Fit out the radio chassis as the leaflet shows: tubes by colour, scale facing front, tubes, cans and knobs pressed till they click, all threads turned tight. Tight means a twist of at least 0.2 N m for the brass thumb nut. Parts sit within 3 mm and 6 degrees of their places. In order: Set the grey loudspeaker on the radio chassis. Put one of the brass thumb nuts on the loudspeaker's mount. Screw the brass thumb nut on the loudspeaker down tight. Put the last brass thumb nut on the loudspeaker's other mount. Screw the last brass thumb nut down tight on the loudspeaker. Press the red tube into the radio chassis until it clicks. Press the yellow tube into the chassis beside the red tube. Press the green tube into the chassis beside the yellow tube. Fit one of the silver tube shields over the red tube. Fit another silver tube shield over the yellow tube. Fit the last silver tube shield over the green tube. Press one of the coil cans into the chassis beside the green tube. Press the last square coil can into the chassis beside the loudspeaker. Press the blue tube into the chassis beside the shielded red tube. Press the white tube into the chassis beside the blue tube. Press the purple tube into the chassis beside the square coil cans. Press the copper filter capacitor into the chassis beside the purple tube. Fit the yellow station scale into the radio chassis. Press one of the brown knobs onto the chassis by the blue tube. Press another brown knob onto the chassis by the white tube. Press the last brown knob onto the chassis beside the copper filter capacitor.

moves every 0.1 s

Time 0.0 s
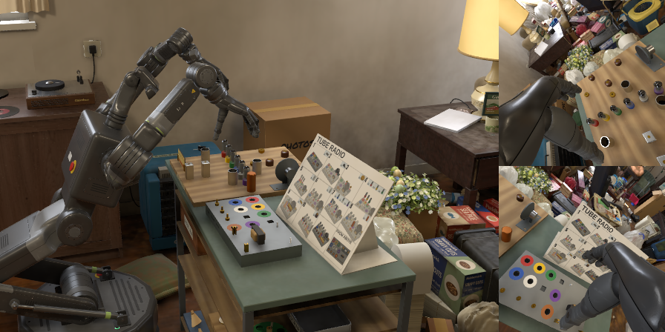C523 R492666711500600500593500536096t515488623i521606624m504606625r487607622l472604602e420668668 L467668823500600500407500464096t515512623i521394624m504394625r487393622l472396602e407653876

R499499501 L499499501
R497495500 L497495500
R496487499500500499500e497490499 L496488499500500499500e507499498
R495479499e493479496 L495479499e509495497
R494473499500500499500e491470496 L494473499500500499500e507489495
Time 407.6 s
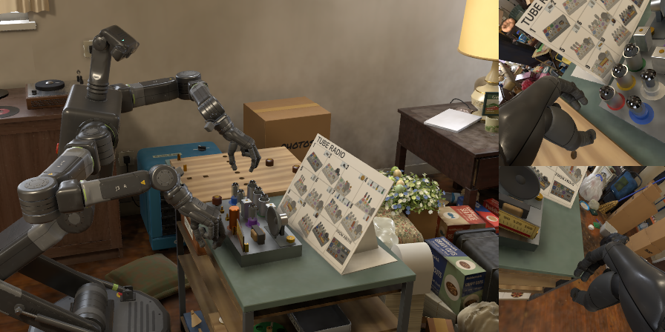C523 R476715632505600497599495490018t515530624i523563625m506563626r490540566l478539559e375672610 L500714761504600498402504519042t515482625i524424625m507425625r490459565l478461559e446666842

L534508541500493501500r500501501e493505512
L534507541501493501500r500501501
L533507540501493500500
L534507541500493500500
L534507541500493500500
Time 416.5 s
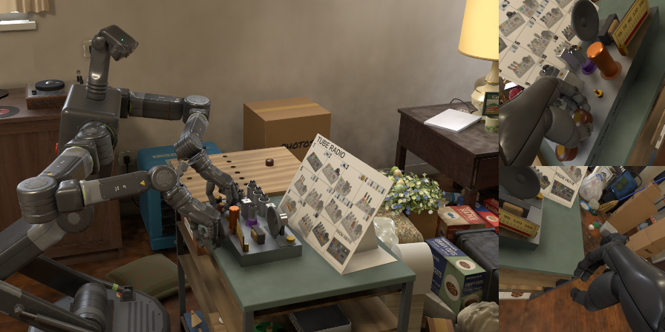C523 R476715632505600497599495489018t515530624i523563625m506563626r490540566l478539559e375672610 L481732719504600500404504527019t515471624i524440624m505434625r490457555l478458551e456679806

hold
hold
hold
L500502501501500501500t503473490i497511496m501514495
Lt501490498i499504499m500505499
Lt500501500i500499500m499500500
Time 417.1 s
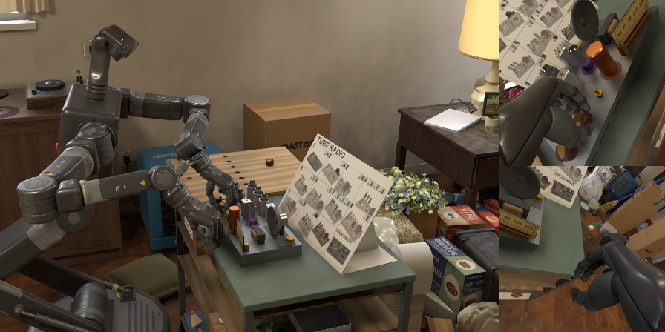C523 R476715632505600497599495489018t515530624i523563625m506563626r490540566l478539559e375672610 L481732719504600501404503527021t515472624i524440624m505433625r490457555l478458551e456679806

L499501501t500501500m499499500
L499492502t500501500i500498500m500498500
L499479501t500501500i500498500m500498500
L500463501t500506500i500493500m500495500r500501501l500501501
L500454503t500509500i500488501m501491500r500501502l500500503
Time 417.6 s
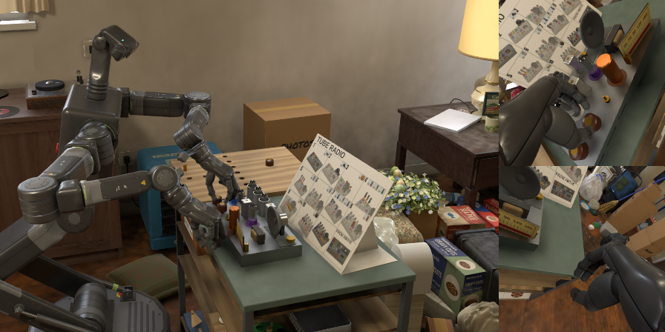C523 R476715632505600497599495490018t515530624i523563625m506563626r490540566l478539559e375672610 L481721720503600501404503527031t515477624i524433625m504428625r490458556l478459551e456675806

L504458514500499500500t500507500m501494500r500500505l501502505e500476510
L509467527500498500500t500503500i499494500m501499500r500501504l501501503e498480522
L514484540500497501500r500501507l501502505e495492534
L517499548500497501500m501501500e492502540
L517506550500497501500r500501504e490506542
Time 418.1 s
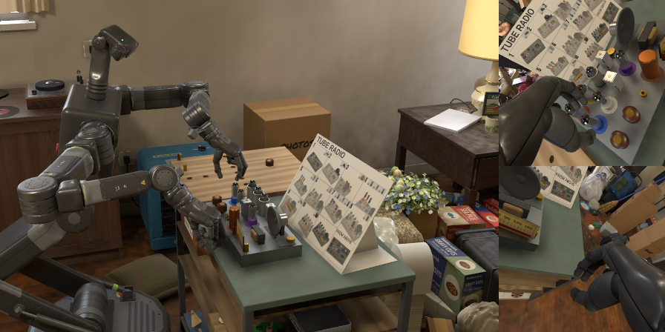C523 R476715632505600497599495490018t515530624i523563625m506563626r490540566l478539559e375672610 L487711735503600501403502523042t515482624i524425625m506425625r490459564l479461558e454669820

L517507551500497500500r500500502l500500501e487506541
L517507550500496500500r500500501l500500501e485505539
L518506551500496500500e483504537
L517507551500497501500e482505535
L517507550500497501500e481505532
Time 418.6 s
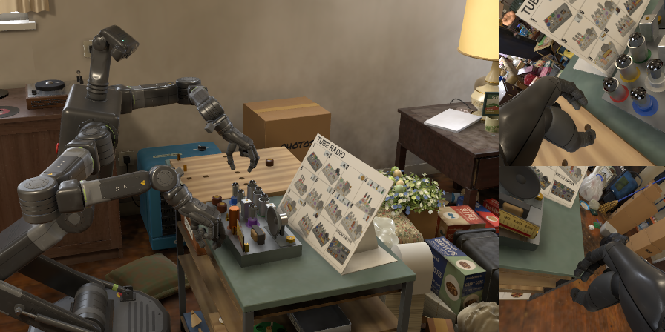C523 R476715632505600497599495490018t515530624i523563625m506563626r490540566l478539559e375672610 L498716765501600501401501516042t515482624i524425625m506425625r490460566l478461560e446671842

L517507550500496500500e481504529
L517506550500496500500
L517506551500496501500
L518506551500496500500
L517506550500497500500
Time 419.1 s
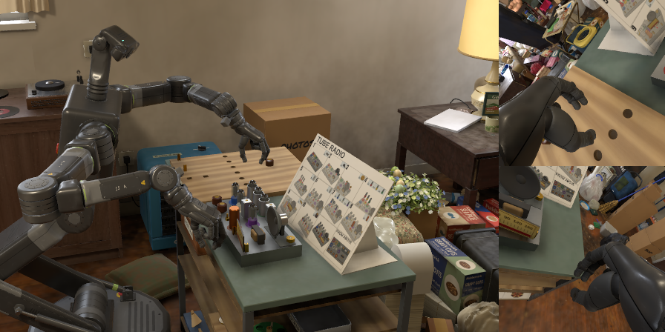C523 R476715632505600497599495490018t515530624i523563625m506563626r490540566l478539559e375672610 L507719789501600501400501510042t515482624i524425625m506425625r490460566l478461560e435674856

L517507550500497500500e484501516
L517506551500496500500e485499514
L517506551500496500500
L517506551500496500500
L517508550500497500500
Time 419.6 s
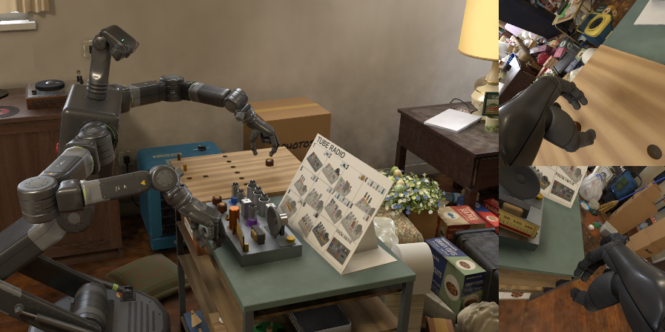C523 R476715632505600497599495489018t515530624i523563625m506563626r490540566l478539559e375672610 L516723816500600501400500503042t515482624i524425625m506425625r490460566l478461560e427675863

L516510547500497500500
L514512543500497500500
L508515528500498500500
L503517513e500504500
L500511503
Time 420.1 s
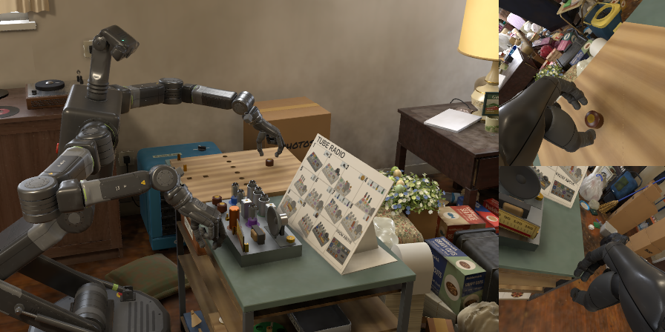C523 R476715632505600497599495490018t515530624i523563625m506563626r490540566l478539559e375672610 L522732834499600500400499500042t515482624i524425625m506425625r490460566l478461560e426678864

hold
L499499500
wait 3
L499499500
L499499499
hold
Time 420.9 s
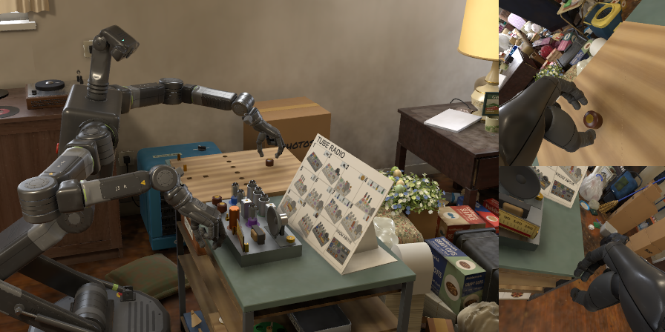C523 R476715632505600497599495489018t515530624i523563625m506563626r490540566l478539559e375672610 L523732834499600500400499500042t515482624i524425625m506425625r490460566l478461560e426678864

hold
hold
L499506500
L500514500500499499500t500498500i500502500m500503500
L500517500t500495500i500504500m500505500
L499514500m500505500
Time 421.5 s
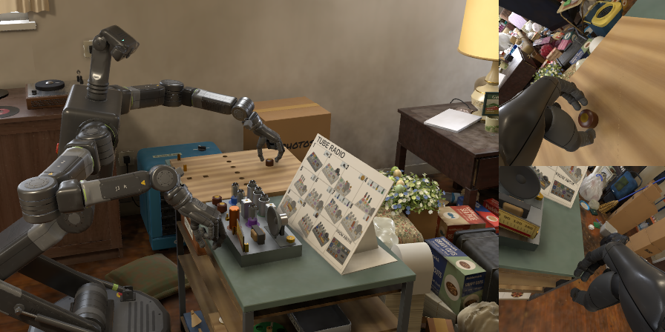C523 R476715632505600497599495489018t515530624i523563625m506563626r490540566l478539559e375672610 L523737834500600501400500499038t515480624i523427625m506427625r490460566l478461560e426681864

L499508500t500496500i500504500m500505500
Lt500497500i500503500m500505500
L499499501t500497500i500503500m500505500
Lt500496500i500503500m500505500
Lt500499500i500503500m500500499
